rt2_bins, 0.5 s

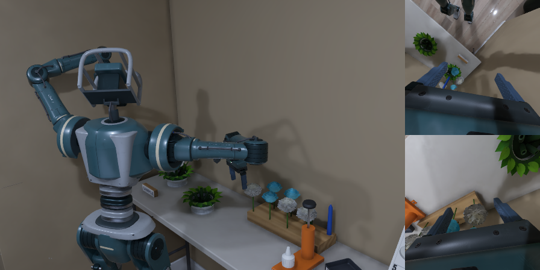R 371 -377 213, 9 -7 -99, 69 73 1, 94. L 339 241 575, 0 0 -100, 0 100 0, 110. Base. Camera -1234 -926 1037, 86 38 -33, 39 -92 -5

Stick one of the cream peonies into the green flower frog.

0 103 37 139 120 121 95 38 128 128 128 128 128 128 0 128 128 128
